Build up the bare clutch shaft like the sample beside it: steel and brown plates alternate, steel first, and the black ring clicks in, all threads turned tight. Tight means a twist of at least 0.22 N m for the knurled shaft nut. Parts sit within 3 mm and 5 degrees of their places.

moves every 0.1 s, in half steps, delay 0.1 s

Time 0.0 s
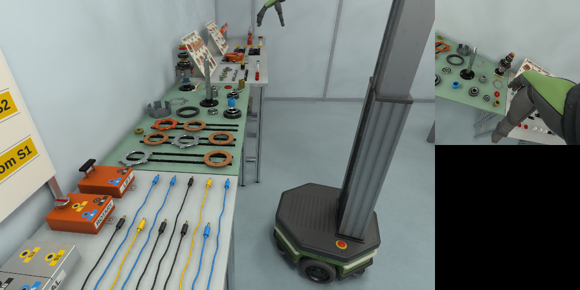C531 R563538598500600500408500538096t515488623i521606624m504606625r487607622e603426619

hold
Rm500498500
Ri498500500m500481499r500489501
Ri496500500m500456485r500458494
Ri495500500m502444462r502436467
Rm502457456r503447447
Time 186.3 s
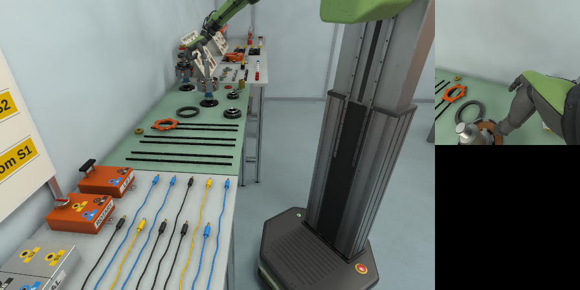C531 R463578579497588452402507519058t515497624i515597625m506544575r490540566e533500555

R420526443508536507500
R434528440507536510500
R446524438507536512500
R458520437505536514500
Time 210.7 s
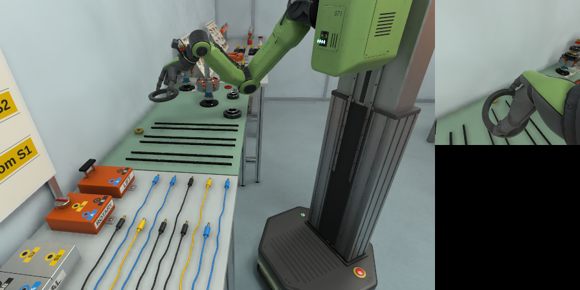C531 R444577480459585468444503583060t515496625i515599626m507544563r490542556e524582510

R474450402496466504500
R476448404496466504500
R480446405498468506500
R482444405498468506500
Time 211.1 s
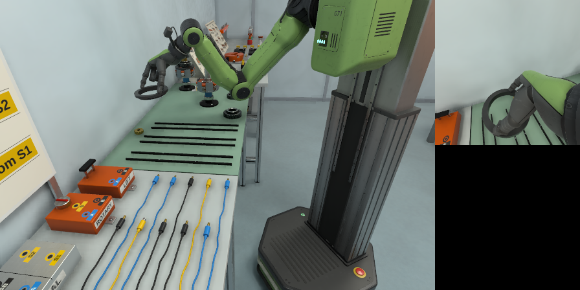C531 R439568462465584459428504569060t515496625i515599626m507544563r490542556e516580491

R486446411497470508500
R491454427499474508500
R495466448500482506500
R500480472
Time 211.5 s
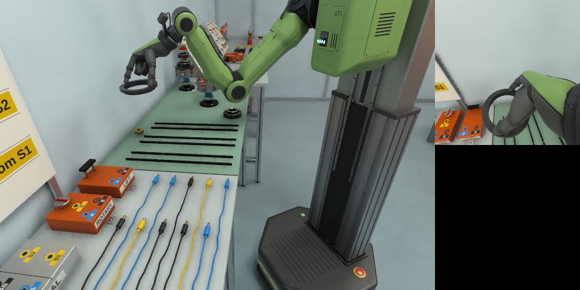C531 R435556442472582450413501550060t515496625i515599626m507544563r490542556e510576476

hold
R502500498500500500500
R500500500
hold
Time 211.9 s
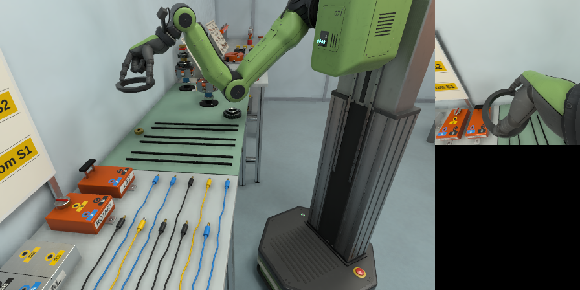C531 R435554438474582449411500546060t515496625i515599626m507544563r490542556e509574473

B500500495
B500500485
B500500473
B500500462
R502500502 B500500452
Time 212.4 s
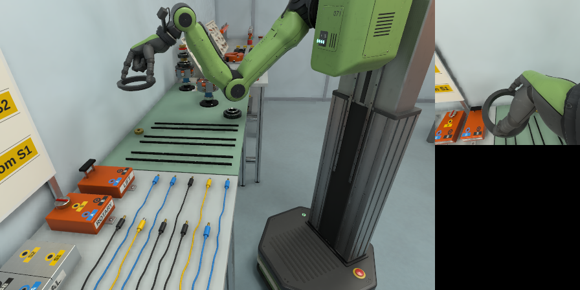C531 R435554444472582450413500549060t515496625i515599626m507544563r490542556e510574476

R502500502 B500500442
B500500435
R502498502 B500500428
B500500423
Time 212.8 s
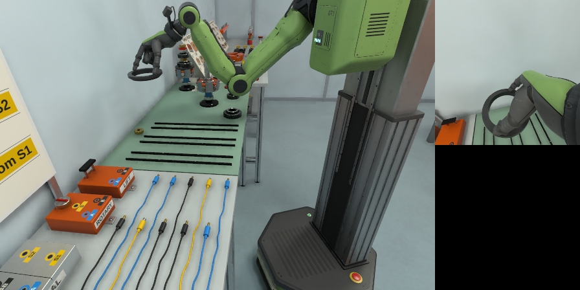C531 R436554471464582455422500563060t515496625i515599626m507544563r490542556e515575491

B500500419
B500500416
B500500416
B500500417
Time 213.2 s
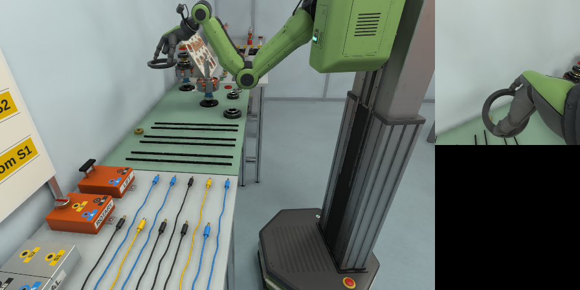C531 R445554508455582465438500579060t515496625i515599626m507544563r490542556e527575509

B500500420
B500500424
B500500429
B500500436
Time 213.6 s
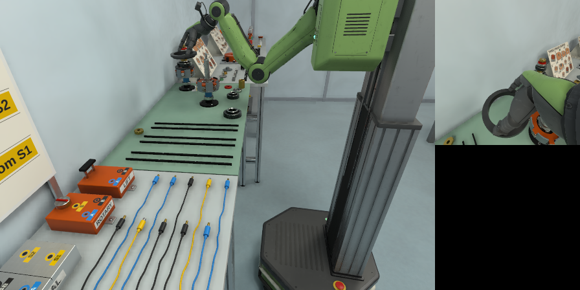C531 R463554543448582476458500591060t515496625i515599626m507544563r490542556e542575525

B500500444
B500500454
B500500464
R498500500 B500500475
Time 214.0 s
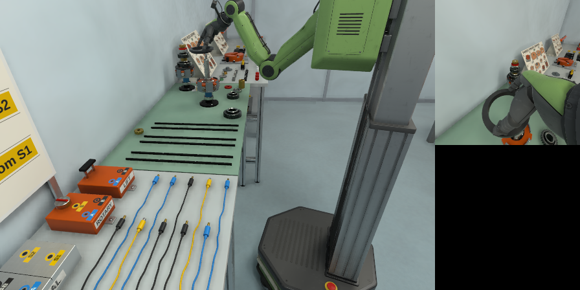C531 R478554563445582484472500596060t515496625i515599626m507544563r490542556e555575534

B500500486
R498498498
R498498498
hold
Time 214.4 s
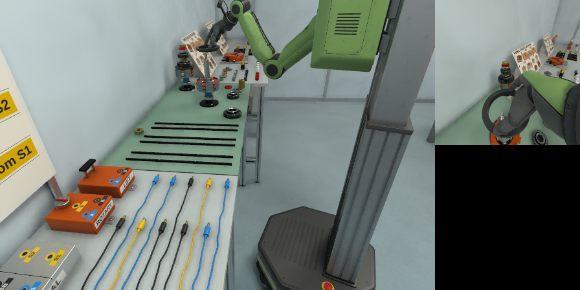C531 R485554570444582487478500598060t515496625i515599626m507544563r490542556e560575536

hold
hold
R498520496500498500500
R494544494
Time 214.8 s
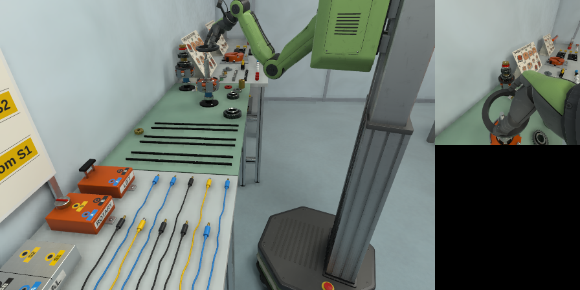C531 R485554570444582487478500598060t515496625i515599626m507544563r490542556e559574536

R491570487500496500500
R489580485500494500500
R493590488500494500500
R496590494
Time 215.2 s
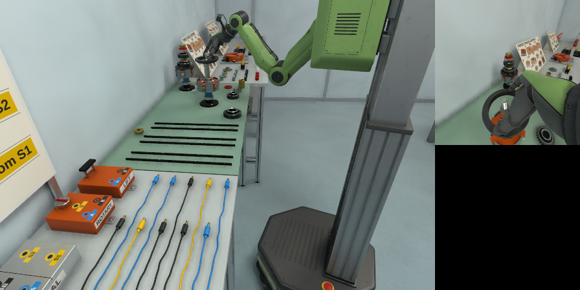C531 R483567568445582485475500597060t515496625i515599626m507544563r490542556e565581531

R500584498
R502568500500500500500
R502548500
R500534500500500500500
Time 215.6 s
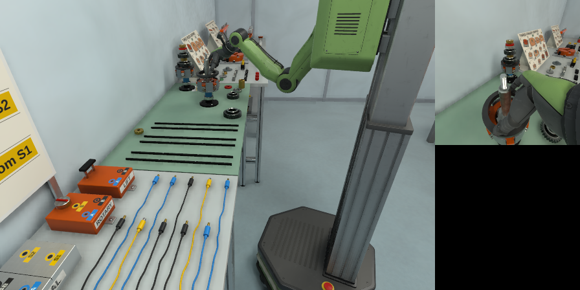C531 R483585567445582484473501596060t515496625i515599626m507544563r490542556e572587527

R500522500
R500516500
R502508500
hold
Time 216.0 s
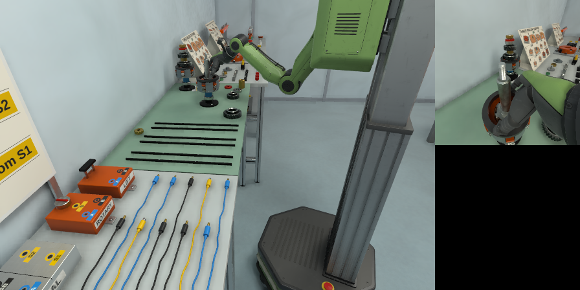C531 R483589567445582484473501596060t515496625i515599626m507544563r490542556e575589525

hold
hold
R500504500
R500508500
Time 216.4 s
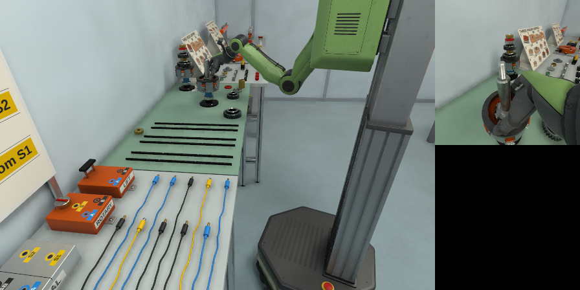C531 R483590568445582484473501596060t515496625i515599626m507544563r490542556e575589525

R500512498
R500516498
R500520498500498498500
R498524500
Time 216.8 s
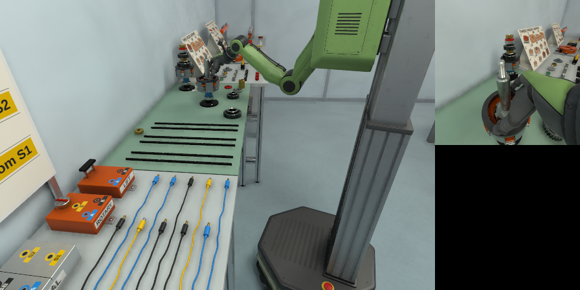C531 R483590567444581484473500596060t517497625i516599626m507544563r490542556e576589525

R498528500
R498530500
hold
hold
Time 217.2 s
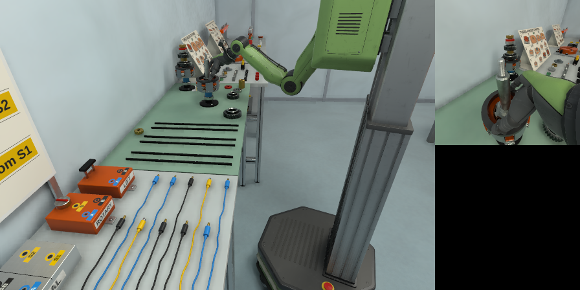C531 R483591567443581485472499596060t519497625i517599626m507544563r490542556e576590525

R498520502
R498510502
R498502502
R498494500
hold
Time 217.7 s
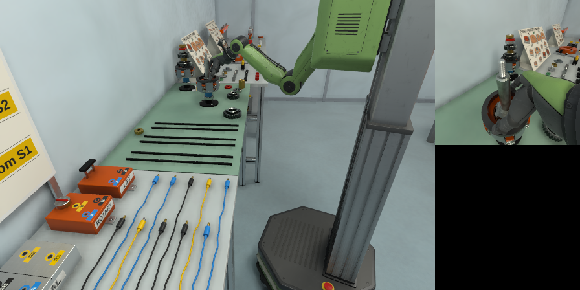C531 R483590567444582484472500596060t518497625i516599626m507544563r490542556e576590525

R500496500498502500500
hold
R502498500500500500500
hold
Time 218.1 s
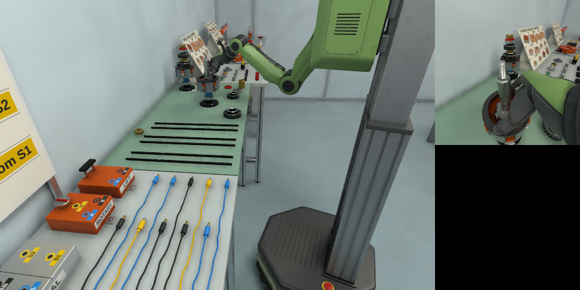C531 R483590567445582484473501596060t516497625i515599626m507544563r490542556e575589525

hold
R500498500
hold
R500504500
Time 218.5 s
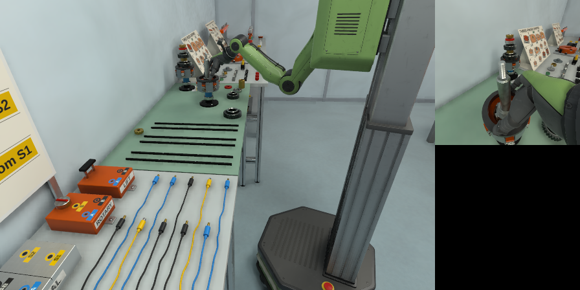C531 R483590568445582484473500596060t516497625i516599626m507544563r490542556e575589525

R502510500
R502514500
R500518500
R498522498
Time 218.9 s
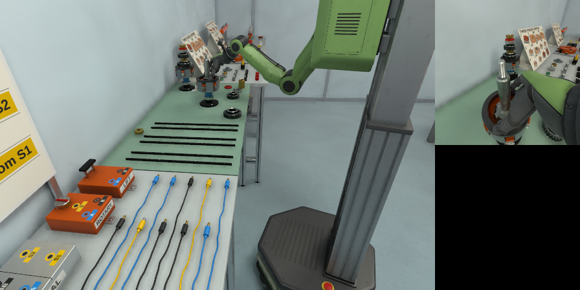C531 R483590568444581484473500596060t517497625i516599626m507544563r490542556e576589525

R498528498
R498532500
R500536500498500496500
R498536502
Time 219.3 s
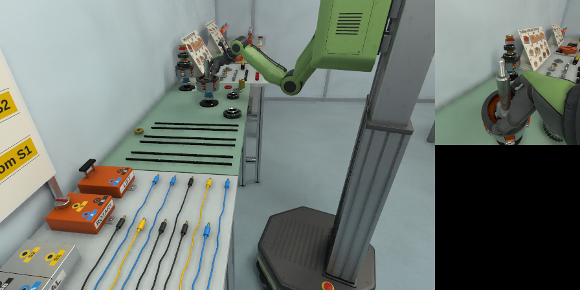C531 R483591567443581484472499596060t518497625i517599626m507544563r490542556e576590525

hold
R498524502
R498512502
R498500502
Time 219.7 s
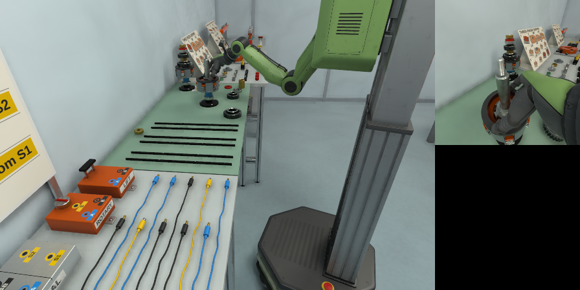C531 R483591567443581484472499596060t519498625i517600626m507544563r490542556e576590524

R498492500
R498492500
R500492500
hold
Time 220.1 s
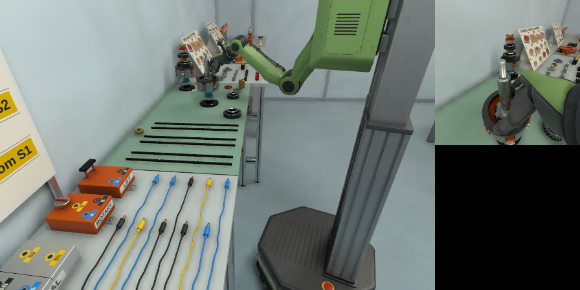C531 R483590568445582484472500596060t516497625i515599626m507544563r490542556e575589525

hold
R502498500500500500500
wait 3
Rm500501500r500501500
R502498498t499518502i500482502m500500501r500500501
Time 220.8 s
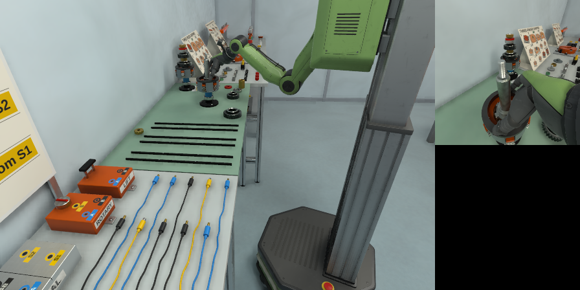C531 R483590568445582484473500596060t516496625i516598626m507544563r490542556e575589525

Rt499507502i499493502m500499506r500499505
Rt499496500i499503499m500500506r500497507
R500498498t498494499i499506499m500498508r500499506
Rt498493498i499507498m500500506r500499506
R498502498i499507498m500500505
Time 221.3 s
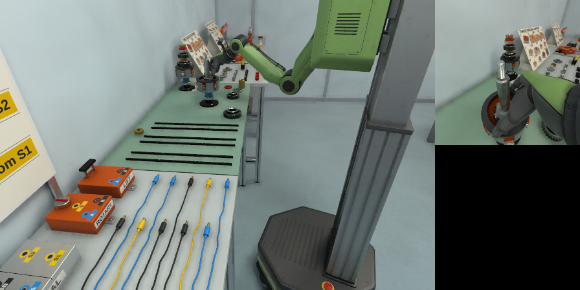C531 R483590568445582484473500596065t515492624i515600625m507543571r490541563e575589525

R498496498i500502499
R500488498t501500500
R500486498
Rt500501500
